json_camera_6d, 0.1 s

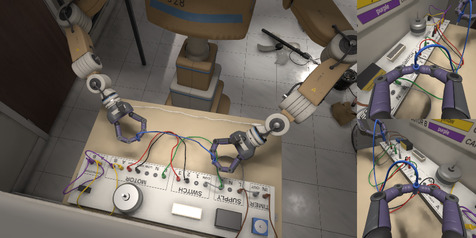R -142 73 791, 55 83 11, -77 55 -32, 7, tips 0 -13 131, 0 10 130. L 115 144 743, -74 55 39, -36 -82 45, 7, tips 0 12 130, 0 -11 131. Base. Camera 890, -4 -45 -89
{"right": {"position": [-0.142, 0.073, 0.791], "rotation": [0.327, -0.087, -0.941, -0.769, 0.555, -0.319], "gripper": 0.007, "thumb": [0.000, -0.013, 0.131], "index": [0.000, 0.010, 0.130]}, "left": {"position": [0.115, 0.144, 0.743], "rotation": [-0.563, -0.195, -0.803, -0.362, -0.815, 0.452], "gripper": 0.007, "thumb": [0.000, 0.012, 0.130], "index": [0.000, -0.011, 0.131]}, "base": [0.000, 0.000, 0.000]}

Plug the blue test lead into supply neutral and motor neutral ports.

{"right": {"position": [-0.140, 0.073, 0.790], "rotation": [0.329, -0.088, -0.940, -0.769, 0.553, -0.321], "gripper": 0.000, "thumb": [0.000, -0.003, 0.125], "index": [0.000, -0.005, 0.121]}, "left": {"position": [0.117, 0.144, 0.742], "rotation": [-0.561, -0.197, -0.804, -0.362, -0.815, 0.453], "gripper": 0.000, "thumb": [0.000, 0.003, 0.124], "index": [0.000, 0.004, 0.123]}, "base": [0.027, 0.007, 0.064]}
